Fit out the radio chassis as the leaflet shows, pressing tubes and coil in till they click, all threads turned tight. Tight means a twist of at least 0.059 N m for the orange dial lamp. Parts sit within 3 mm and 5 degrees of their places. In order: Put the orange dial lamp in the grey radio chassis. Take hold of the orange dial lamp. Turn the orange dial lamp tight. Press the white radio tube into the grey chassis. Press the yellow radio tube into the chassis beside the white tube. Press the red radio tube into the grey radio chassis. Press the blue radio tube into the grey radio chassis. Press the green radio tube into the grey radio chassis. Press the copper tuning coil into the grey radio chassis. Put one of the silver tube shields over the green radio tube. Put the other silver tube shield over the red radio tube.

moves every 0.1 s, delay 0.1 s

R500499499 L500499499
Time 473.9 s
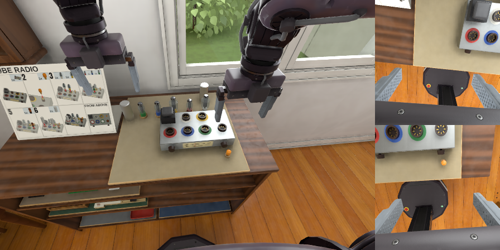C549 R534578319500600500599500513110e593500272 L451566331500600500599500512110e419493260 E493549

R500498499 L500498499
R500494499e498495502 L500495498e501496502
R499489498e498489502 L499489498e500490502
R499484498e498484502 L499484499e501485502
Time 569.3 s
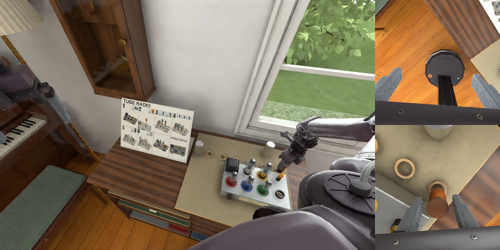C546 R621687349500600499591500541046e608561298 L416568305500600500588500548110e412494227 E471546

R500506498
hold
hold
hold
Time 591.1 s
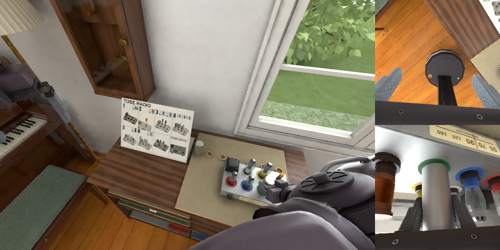C546 R585673323490572569401500485042e614553288 L416567305500600500588500548110e412494228 E471546

hold
R499499498
hold
R499500498501500500500
R499501498502500501500
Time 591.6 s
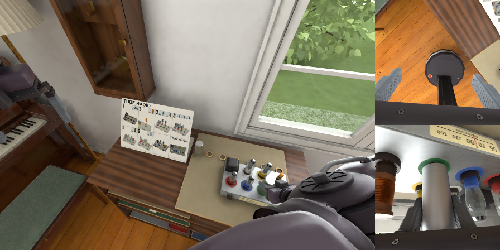C546 R585673322490571570401500486042e614553289 L416567305500600500588500548110e412494228 E471546

R499502498
R500502499501500501500
R500502499
hold
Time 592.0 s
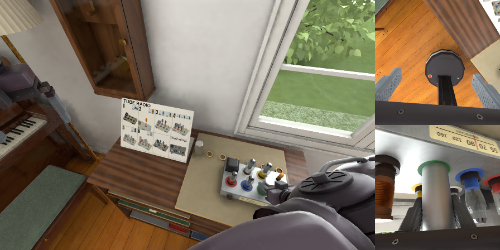C546 R585674322489570571401499486042e613556290 L416567305500600500588500548110e412494228 E471546

hold
hold
R499500498500500500514
hold
hold
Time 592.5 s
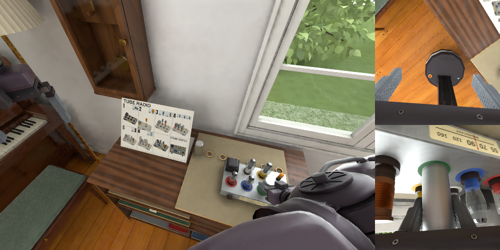C546 R585673322489570571401499486042e614556290 L416567305500600500588500548110e412494228 E471546

R499500499
R500498499
R500492499
R499484499
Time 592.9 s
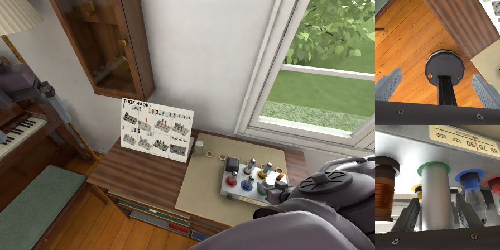C546 R585673322489570571401499486056e614555289 L416567305500600500588500548110e412494228 E471546

R499470499
R499459499500500501500e503455482
R494458503498503504500
R487466509495508508500
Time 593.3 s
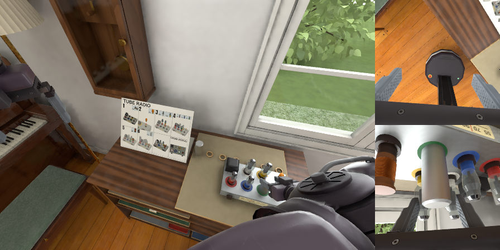C546 R585659323489570570401497487056e615538282 L416567305500600500588500548110e412494228 E471546

R478480517491515515500
R471494522487520519500
R469500524486523520500
R468500524486525519500
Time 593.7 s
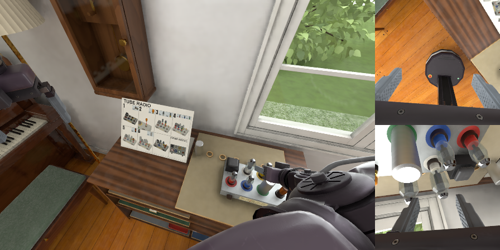C546 R574653331488578562404474513056e614530277 L416567305500600500588500548110e412494228 E471546

R468501524486525518500
R469501523486526517500
R469500523485527516500
R469500523485527515500
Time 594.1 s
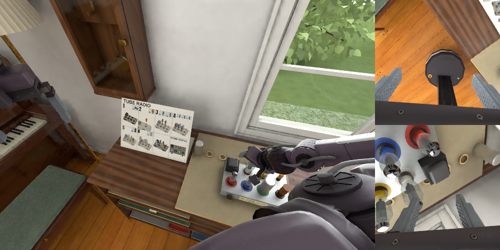C546 R560653342487586550427458554056e615540281 L416567305500600500588500548110e412494228 E471546

R469500523485528514500
R468500523485529513500
R468501523485529511500
R468501523486529510500
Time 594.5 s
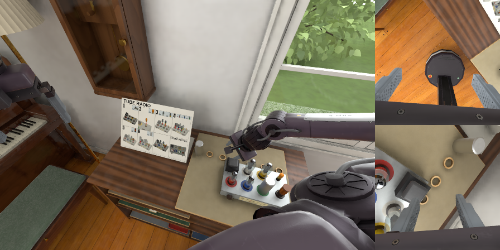C546 R546653354486593535467462586056e611556295 L416567305500600500588500548110e412494227 E471546

R468500522486529509500
R468500522485529508500
R468501524485530507500e462527535
R468503524486530506500e458523533
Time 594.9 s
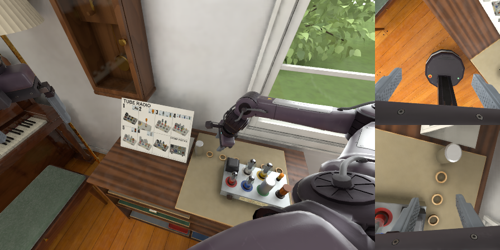C546 R530654366485597518519485597056e597569309 L416567305500600500588500548110e412494227 E471546

R469509523488525504500e456521529
R471518520491519502500e455519525
R476525517495511501500
R483528513499504500500
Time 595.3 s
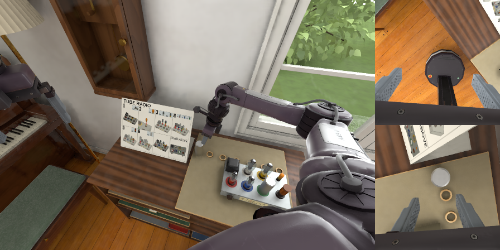C546 R518662375484598508547501588056e580577319 L417567305500600500588500548110e412494227 E471546

R489523509
R494515505
R497507502
hold
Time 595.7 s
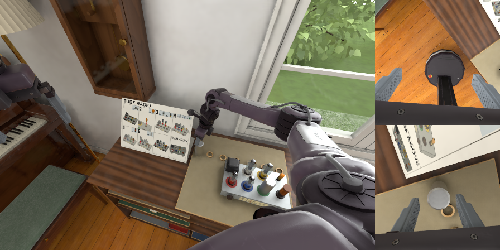C546 R514669379485599508547500588056e574581321 L417567305500600500588500548110e412494226 E471546

hold
hold
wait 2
R501499499
hold
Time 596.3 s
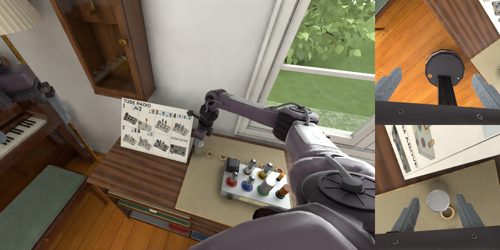C546 R514670379485598508547500588056e574581321 L417567305500600500588500548110e412494227 E471546

hold
R500499498
hold
R500500498
R500506498
R500514498
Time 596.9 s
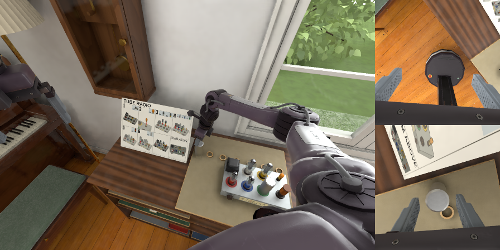C546 R515671379485599508547500588056e573581321 L417567305500600500588500548110e412494227 E471546

R499523497
R499529498
R500525498
R500517499
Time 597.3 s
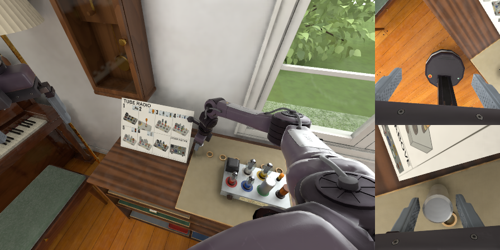C546 R515682379485599508547500588056e570586320 L417567305500600500588500548110e412494227 E471546

R500507499
R499501498
hold
R500499498
R500499498500500500477
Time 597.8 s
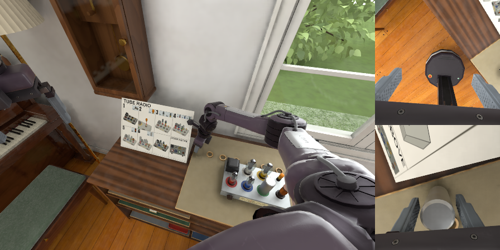C546 R514685379485599508547500588056e569587320 L417567305500600500588500548110e412494227 E471546

hold
R500498499
hold
hold
hold
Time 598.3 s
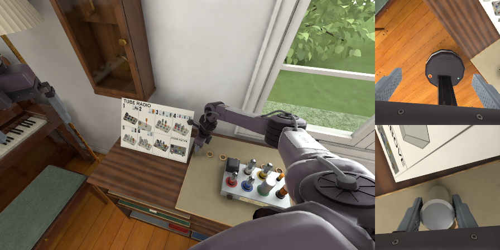C546 R514685379485599508547500588043e569587320 L417567305500600500588500548110e412494227 E471546

R500498498
R500493498
R500485498
R501472496
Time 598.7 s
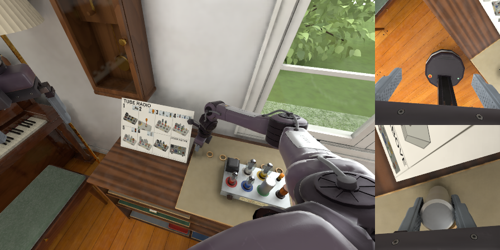C546 R515680378485598508547500588042e570585320 L417567305500600500588500548110e412494227 E471546

R504462492
R511459484
R516461476
R522469468
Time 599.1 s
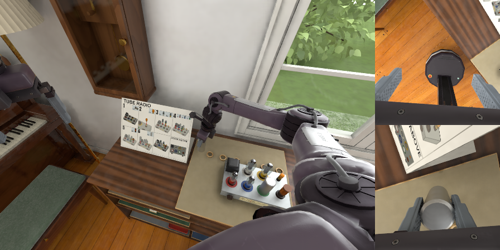C546 R519665373485598509547499588042e582579317 L417567305500600500588500548110e412494227 E471546

R526476463e536480483
R527479461
R527479461
R527480461
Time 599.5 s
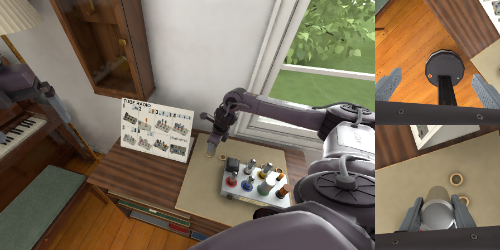C546 R532654355485598509547499588042e599569308 L416567305500600500588500548110e412494227 E471546

R527480461
R527481462
R526483462
R524490465
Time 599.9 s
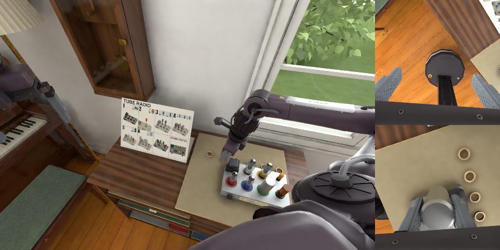C546 R543647341485598509547500588042e611555295 L416567305500600500588500548110e412494227 E471546

R521497469
R516501477
R510501485
R504501492
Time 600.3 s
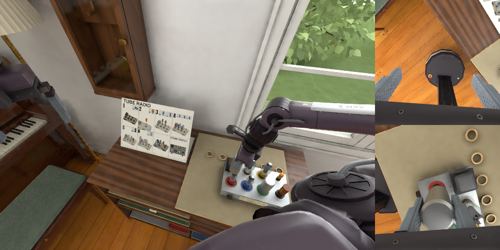C546 R550647331485598508547500588042e615546286 L416567305500600500588500548110e412494228 E471546

R501500497
hold
hold
R499504498
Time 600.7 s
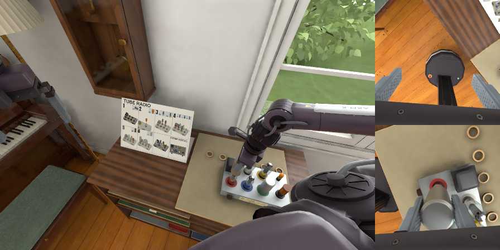C546 R550647330485599508547500588042e615545285 L416567305500600500588500548110e412494227 E471546

R499510498
R499518498
R500525499
R500528499
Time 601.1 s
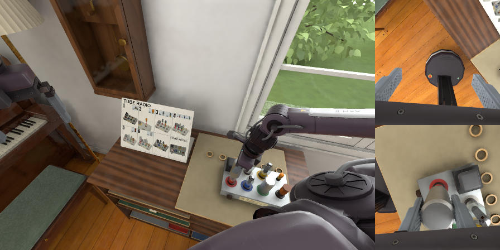C546 R550655330485599508547500588042e614548289 L416567305500600500588500548110e412494228 E471546

R500528499
R500525498
R500520498
R499512499
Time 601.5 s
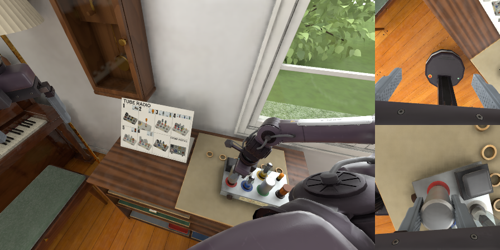C546 R550667330485599508547500588042e612553292 L416567305500600500588500548110e412494227 E471546

R500507499
R500506499
R499507498
R499507498
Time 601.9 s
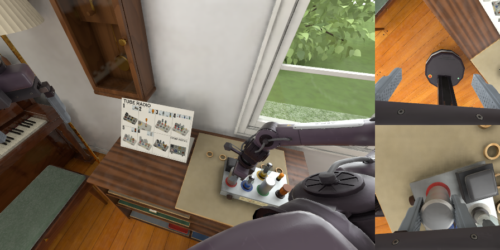C546 R550670330485599508547500588042e611556294 L416567305500600500588500548110e412494227 E471546

R500507499
R500504499
hold
hold
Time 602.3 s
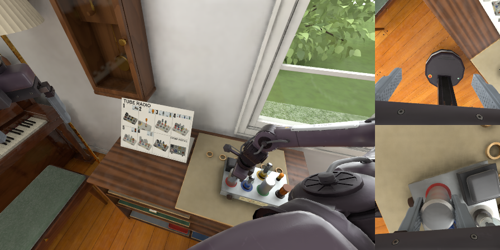C546 R550672330485598508547500588042e611556295 L416567305500600500588500548110e412494228 E471546

hold
R500501498500500500515
hold
hold
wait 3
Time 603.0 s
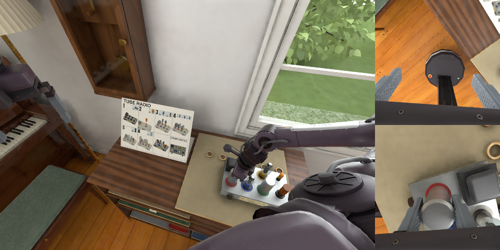C546 R550673330485599508547500588057e611557294 L416567305500600500588500548110e412494228 E471546

hold
hold
R499495499
R500490499
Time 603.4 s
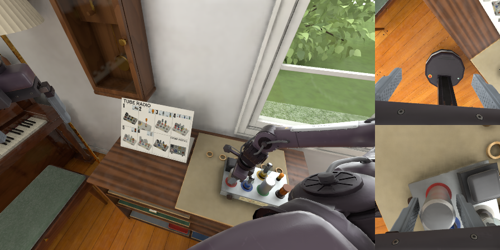C546 R550672330485598508547500588057e611556294 L416567305500600500588500548110e412494227 E471546

R500481499
R500470499
R499461497
R498457492
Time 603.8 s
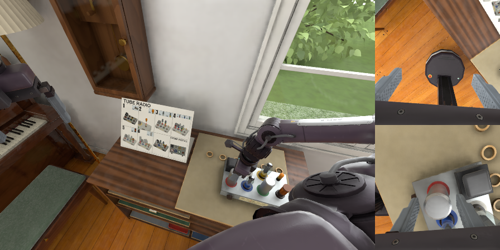C546 R550660330485598508547500588057e613550290 L416567305500600500588500548110e412494227 E471546

R495462484e507486483
R492472474
R492482473
R494491480
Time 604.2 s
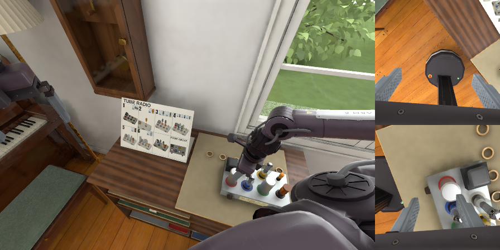C546 R548647321485598508547500588057e616543283 L416567305500600500588500548110e412494228 E471546

R497496488
hold
hold
R499500499
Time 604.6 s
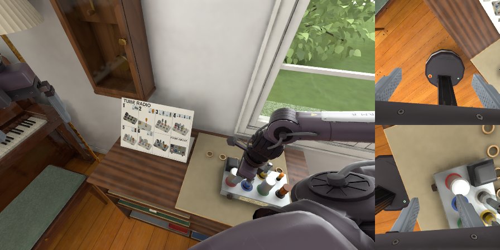C546 R547646318485598508547500588057e616542282 L416567305500600500588500548110e412494228 E471546

hold
hold
hold
hold
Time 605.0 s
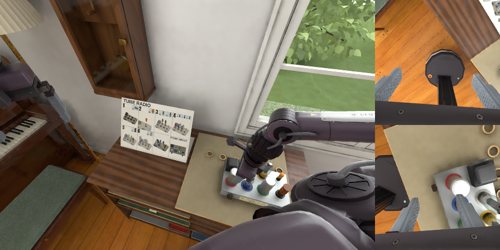C546 R547646318485598508547500588057e616543282 L416567305500600500588500548110e412494228 E471546

hold
hold
hold
hold
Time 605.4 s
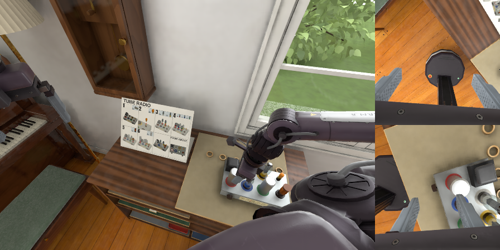C546 R547646318485598508547500588057e616543282 L416567305500600500588500548110e412494227 E471546

hold
hold
hold
hold
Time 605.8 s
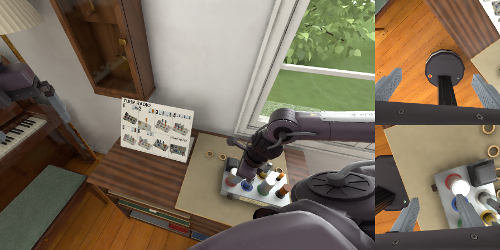C546 R547646318485598508547500588057e616543282 L416567305500600500588500548110e412494228 E471546

done
